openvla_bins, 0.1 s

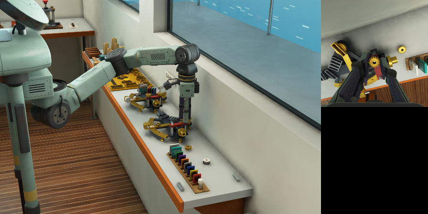R 94 36 1684, -1 92 38, 4 38 -92, 23. Base. Camera 776, 1 -92 -38

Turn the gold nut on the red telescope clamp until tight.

128 128 129 127 86 111 80 128 128 128
